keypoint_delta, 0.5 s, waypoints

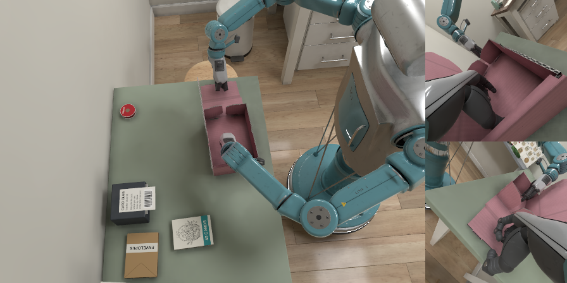R -24 1135 820, -15 98 11, 15 14 -98, 11, tips 17 20 106, 21 49 92, 6 43 75. L 1 1126 518, -15 99 -2, 16 0 -99, 48, tips 13 -4 124, 14 -89 125, 6 -44 73. Base. Camera 1143, -4 89 45, 100 4 0

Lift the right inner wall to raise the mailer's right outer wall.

R499514496500501495499499504t500500500i499491491m500500500 L501516496502500497502500506t501502500i501498500m500500500
